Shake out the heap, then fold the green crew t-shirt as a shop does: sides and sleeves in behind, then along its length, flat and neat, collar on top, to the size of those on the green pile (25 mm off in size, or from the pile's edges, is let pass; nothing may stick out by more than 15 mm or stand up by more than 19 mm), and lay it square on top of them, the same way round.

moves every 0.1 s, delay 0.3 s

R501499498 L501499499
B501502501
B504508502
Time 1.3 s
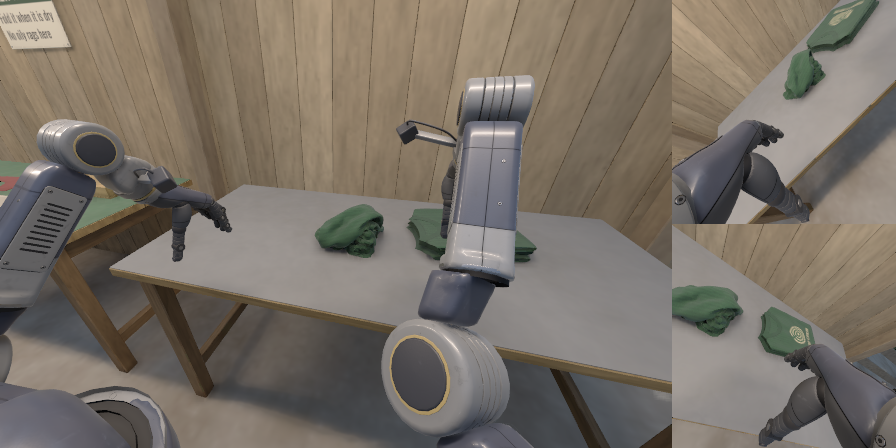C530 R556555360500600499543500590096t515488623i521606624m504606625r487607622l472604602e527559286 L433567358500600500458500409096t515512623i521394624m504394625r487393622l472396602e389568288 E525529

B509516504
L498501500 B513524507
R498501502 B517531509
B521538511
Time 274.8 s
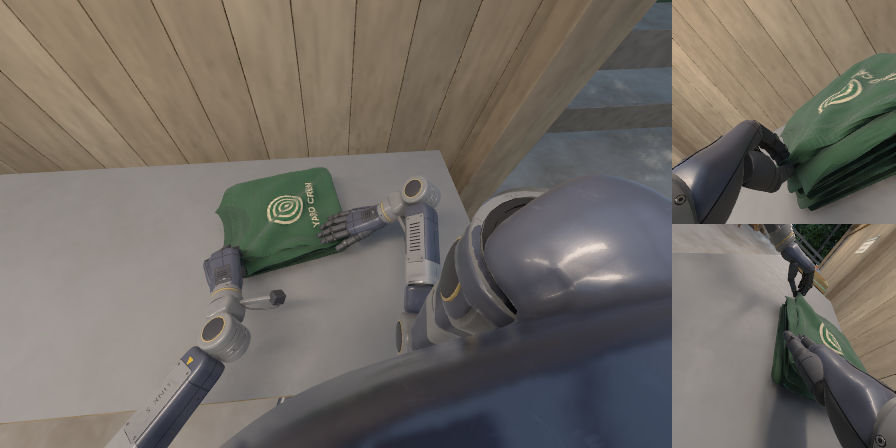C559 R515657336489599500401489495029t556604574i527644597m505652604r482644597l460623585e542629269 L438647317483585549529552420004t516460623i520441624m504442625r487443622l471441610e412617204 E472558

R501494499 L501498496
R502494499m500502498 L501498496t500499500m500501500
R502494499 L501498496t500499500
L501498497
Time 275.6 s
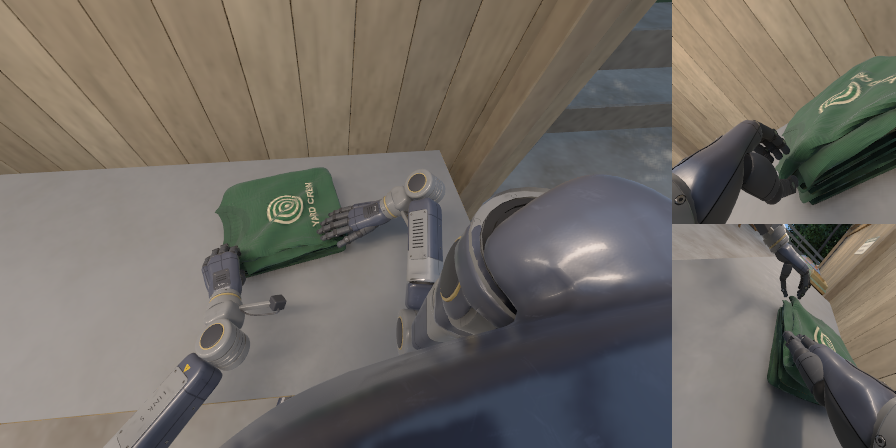C559 R516652336490599500401490495030t556604574i527644597m505653602r482644597l460623585e543629270 L439646314483585549529552420033t515477624i521429626m504430625r487429622l472427609e410616202 E472558

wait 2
R501499500 L500498497499500500500
R502498501 L501496495498500500500
R504497501 L501493494496501499500
R505497501500500501500 L501492493495501499500
R506496502 L503491494494501498500
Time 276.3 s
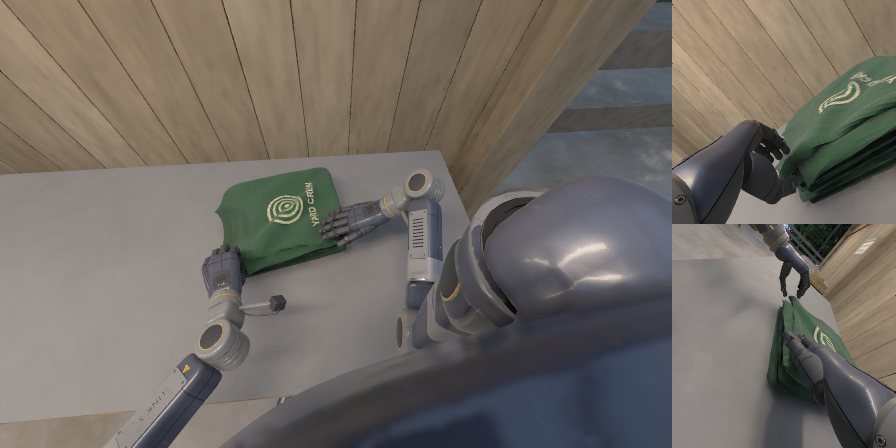C559 R516652336490599500401490495030t556604574i527644597m505653602r482644597l460623585e543629270 L439645314483586548529551419032t515477624i521429626m504430625r487429622l472427609e410616202 E472558

R506496502500500501500 L504490496493501498500
R506496502 L506489499493501498500
R507496503500500501500 L509489501493501498500
R507496503 L514489505492501498500
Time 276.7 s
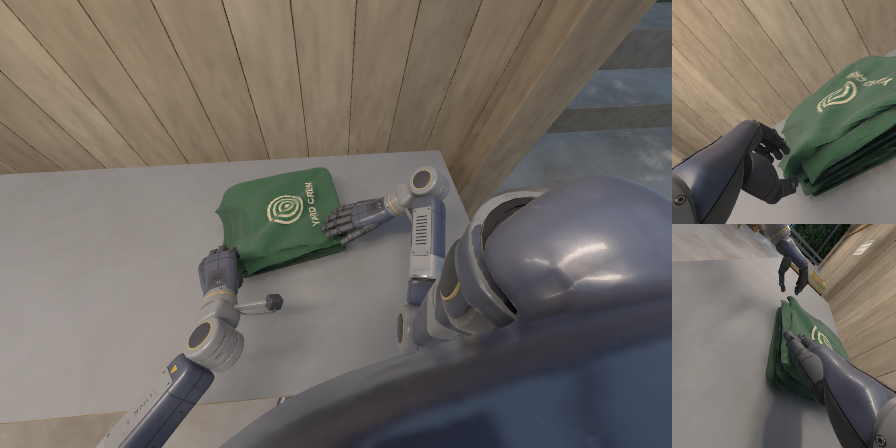C559 R518651337489599500401489495030t556604574i527644597m505653602r482644597l460623585e543629272 L440642311486590541529544415032t515477624i521429626m504430625r487429622l472427609e409615203 E472558

R506496502500500501500 L518488510492501498500e538522520
R506496502500500502500 L521489512493502498500e552523519
R507496503 L522491513494502498500
R507496503 L521495512494501498500
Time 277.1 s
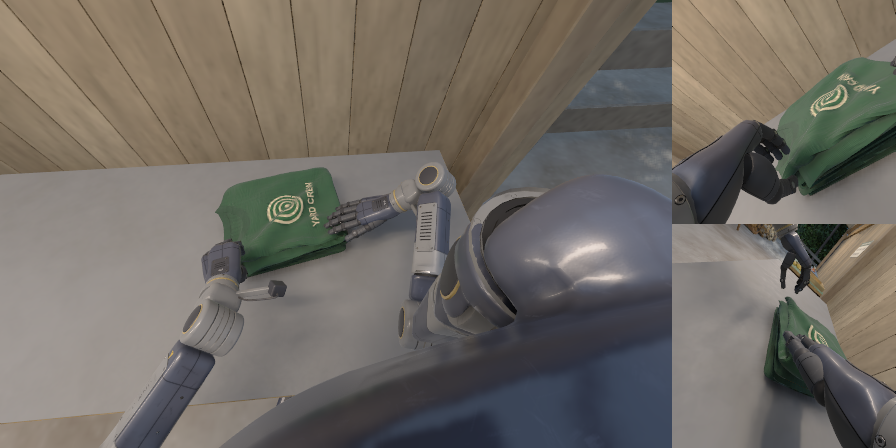C559 R521649339488599500401488495030t556604574i527644597m505653602r482644597l460623585e544629274 L445637312489595531529532410032t515477624i521429626m504430625r487429622l472427609e415620208 E472558

R506496502500500501500 L520499510493501498500e595505509
R506496502 L519501510494501499500e583494512
R506495502500500501500 L518500513496501499500e560489516
R506495502 L517501513496501499500e542489517
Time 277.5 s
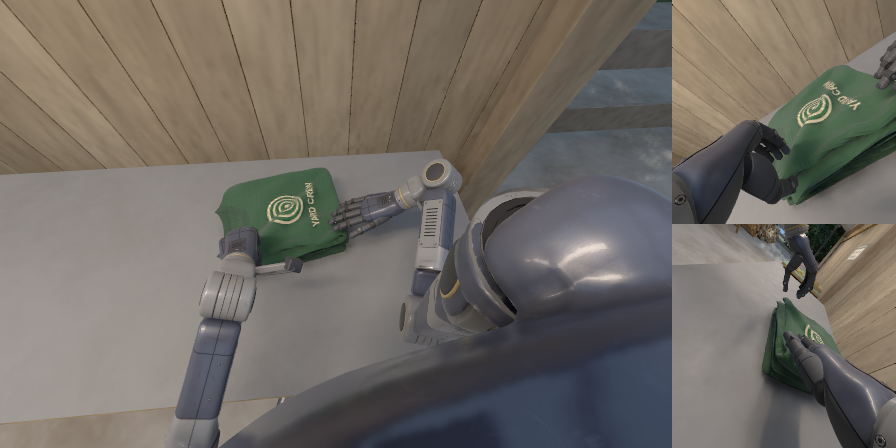C559 R523648340486599499401486495030t556604574i527644597m505653602r482644597l460623585e545629276 L454635317494598520528521406032t515477624i521429626m504430625r487429622l472427609e444629215 E472558

R505496502500501501500 L516503513496500499500e531489518
R505496502 L516504512496500498500e524490516
R505496501500500501500 L514504510497501498500
R503497500 L510503508498501499500
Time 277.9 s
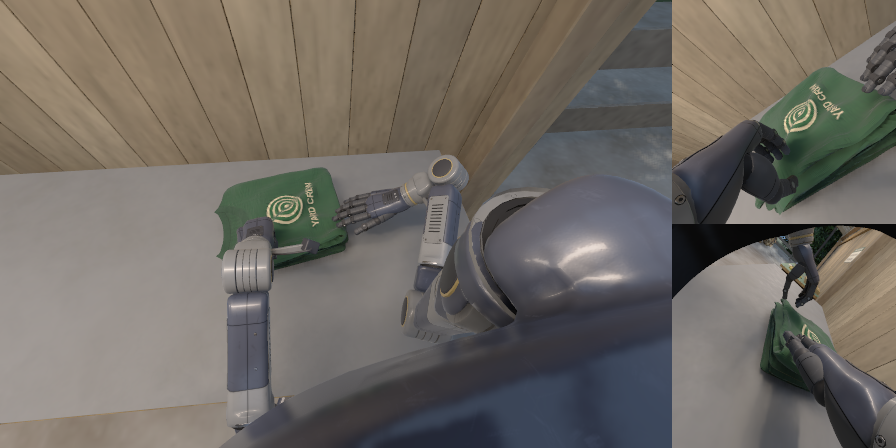C559 R526646341484599499401484495030t556604574i527644597m505653602r482644597l460623585e546628279 L462636323496599512527513405032t515477624i521429626m504430625r487429622l472427609e473625222 E472558

R501498500 L507503505498500500500
hold
R500499499
L500500499
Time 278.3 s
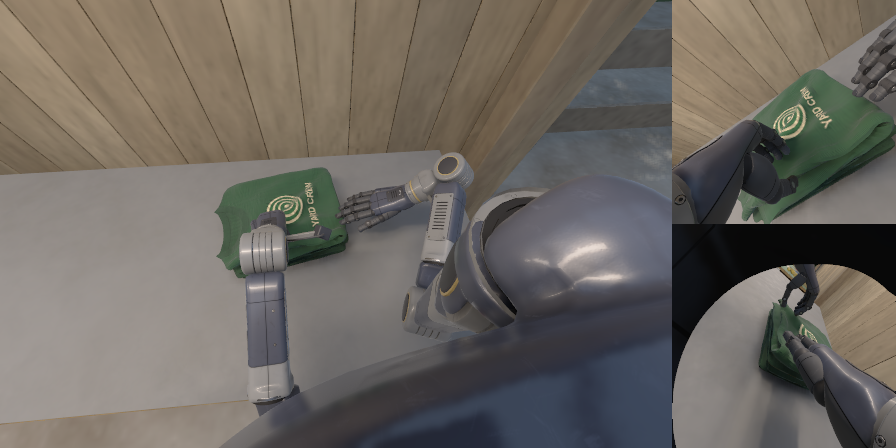C559 R528645342483598499402483496030t556604574i527644597m505653602r482644597l460623585e546628280 L468637328498600507527508404032t515477624i521429626m504430625r487429622l472427609e481621228 E472558

L500500499
hold
hold
hold
R499499498
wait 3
R499500500500500501500 L500502500t500501500i500499500m500498500r500499500l500499500
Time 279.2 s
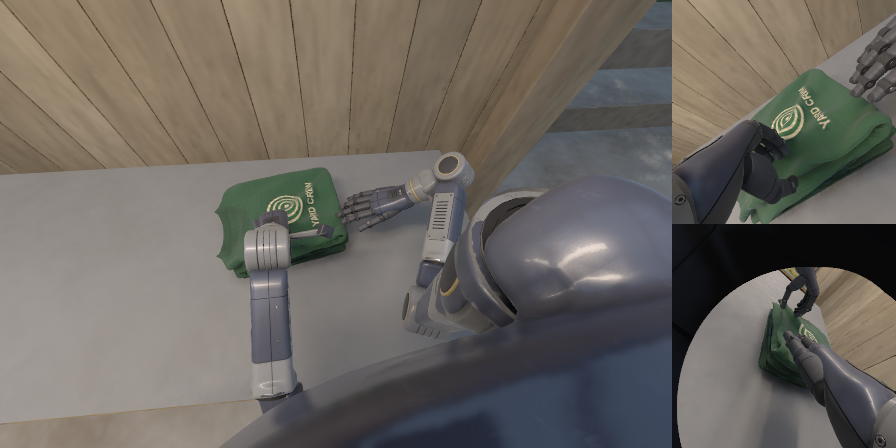C559 R528644342483599499402483496030t556604574i527644597m505653602r482644597l460623585e547628280 L468638328497600507527507404032t515477624i521429626m504430625r487429622l472427609e482620228 E472558

R498500502500499503500 L500505501499500499500
R498500504500499504500 L499508503
R498500505500499505500e506498504 L499510504498500499500
R497501505500499506500 L500512503498500499500
R497501505500498506500 L500512502499500499500
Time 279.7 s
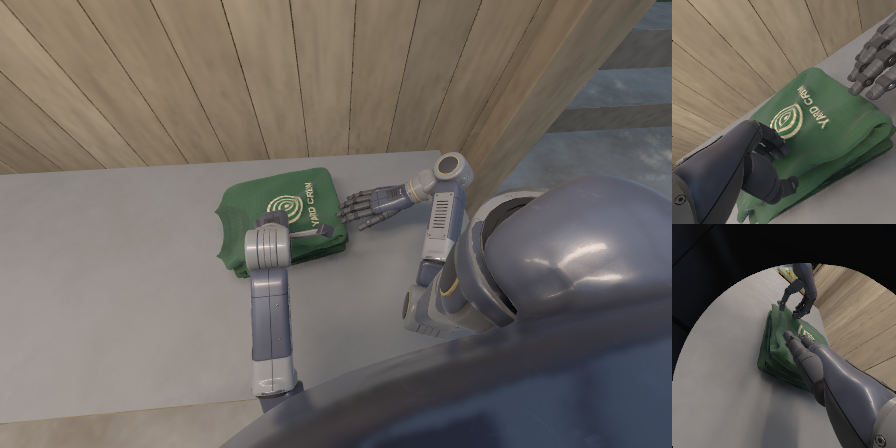C559 R527645343480598499402480495030t556604574i527644597m505653602r482644597l460623585e547628281 L468640329498600506527506404034t515478624i521428626m504428625r487428622l472426609e483620229 E472558

R497501505500498506500 L500512501499500499500
R497501505500499505500 L500511501
R497501504500499504500 L500509501499500500500
R498500502500499503500 L500507500
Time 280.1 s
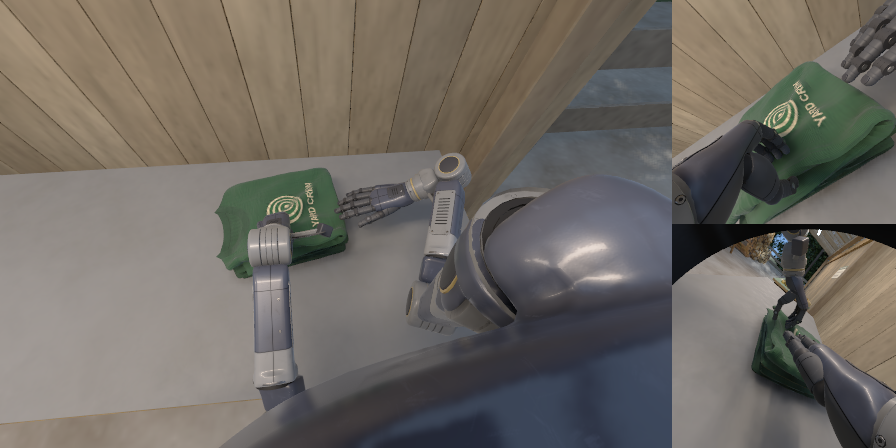C559 R526645346472596498404471493030t556604574i527644597m505653602r482644597l460623585e549627283 L468645330500600503527503404035t515478624i521428626m504428625r487428622l472426609e483620230 E472558

hold
hold
R499500499500500500500 Lm500500501
Li500499500
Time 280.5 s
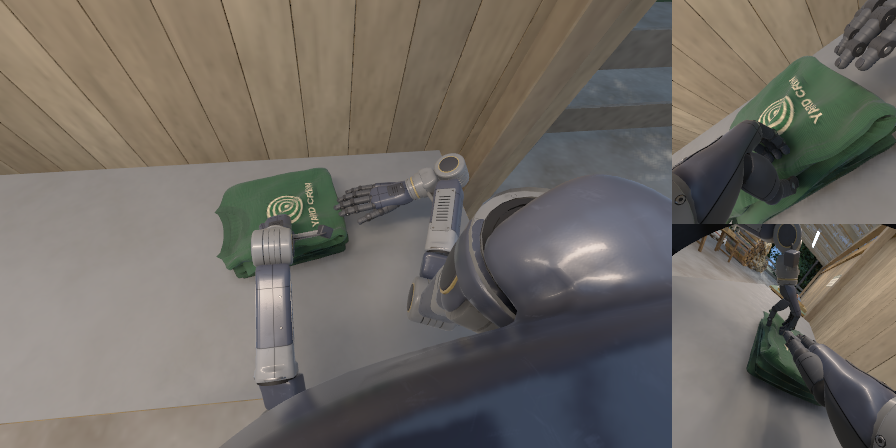C559 R525646348466594497406466492030t556604574i527644597m505653602r482644597l460623585e549627285 L469649331500600502527502404034t515478624i521429625m504428625r487428622l472426609e483620230 E472558

R500499499
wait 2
Li501498500
L499502499t500496500i500504500m500505500r500505500l500505500
L499503500502499500500
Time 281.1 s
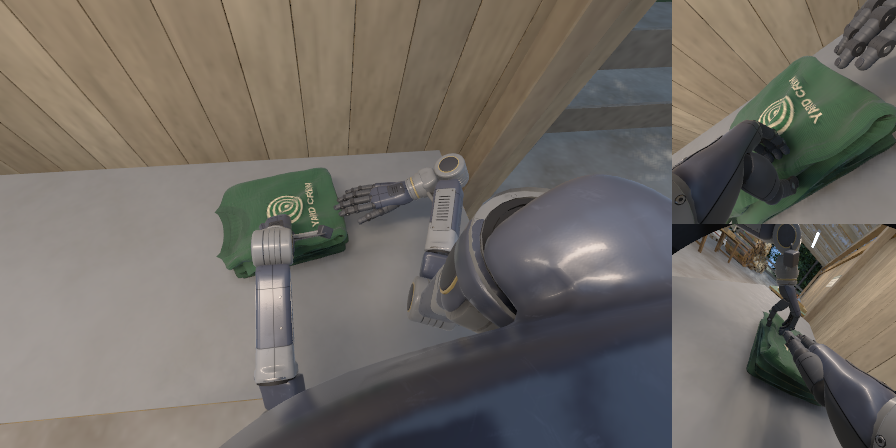C559 R525646348466594497406466492030t556604574i527644597m505653602r482644597l460623585e550627285 L469649331500600502527502404034t515478624i521429625m504428626r487428622l472426609e483620230 E472558

L499503500503499501500t500496500i500504500m500506500r500505500l500505500
L499503500t500496500i500505500m500505500r500505500l500505500
L499502500t500496500m500505500r500505500l500505500
L499502500t500496500i500505500m500506500r500505500l500505500
L499502500t500495500i500505500m500506500r500505500l500506500
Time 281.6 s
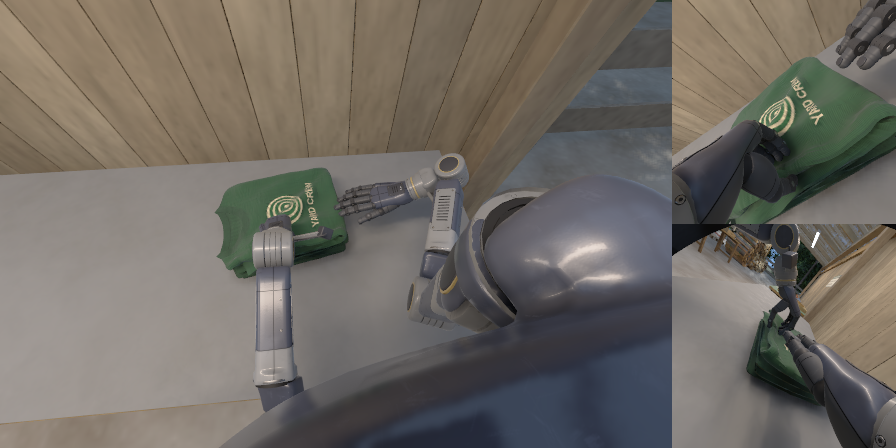C559 R525646348466594497406466492030t556604574i527644597m505653602r482644597l460623585e550627285 L468649332499600505528505404028t515475624i521432625m504433625r487433622l472431609e482621229 E472558

L499502500t500495500i500505500m500506500r500505500l500506500
Lt500495500i500506500m500506500r500506500l500506500e497501502
L500503499t500494500i500506500m500506500r500506500l500506500
L499503500t500494500i500507500m500507499r500506500l501506500
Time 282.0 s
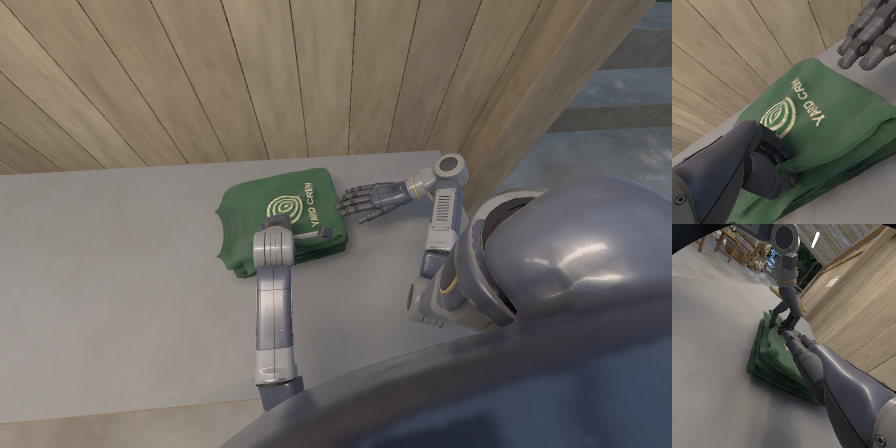C559 R525646348466594497406466492030t556604574i527644597m505653602r482644597l460623585e549627285 L468649333499600505528506404019t515471625i521437626m504438626r487439622l472438609e482621230 E472558

Lt500494500i500507500m500501499r500506500l501506500
L499503499t500493499i500508499r500506500l500506500
Lt500492499i500510497r500505499
Li500505498
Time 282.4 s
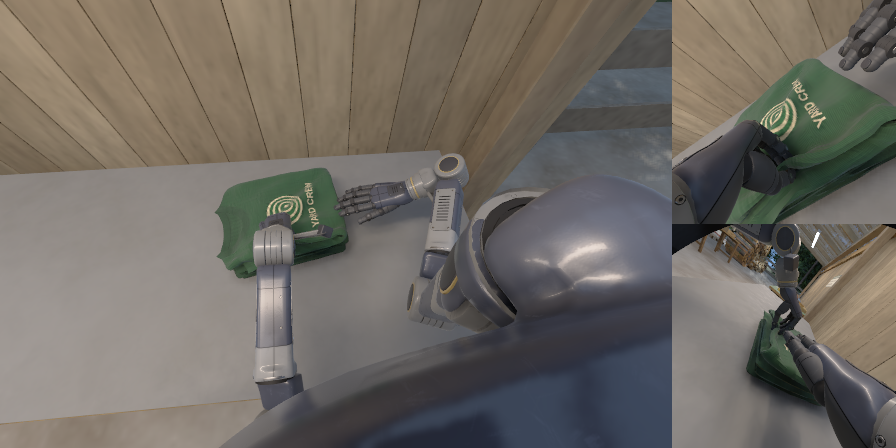C559 R525646348466594497406466492030t556604574i527644597m504653602r482644597l460623585e550627285 L468649334499600506528506404008t515466625i521443626m504443626r487446622l472445610e482621230 E472558

Lt501483494i499512496m500504499l501500500
Lt503469486i498519492m500508497
Lt505460478i497526488m500511495
hold
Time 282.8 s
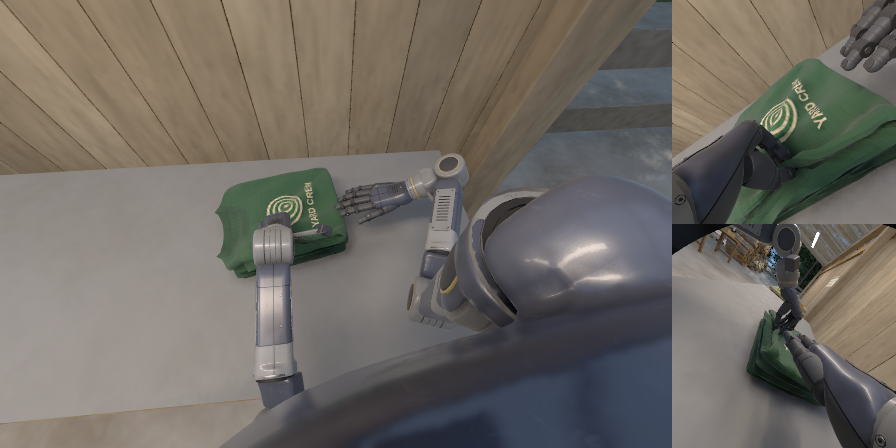C559 R525646348466594497406466492030t556604574i527644597m505653602r482644597l460623585e549627285 L468649334499600505528505404004t515464626i521446626m504443625r487452622l472451610e482620231 E472558

hold
Lm501509496
hold
Li497526488
Lt505461479
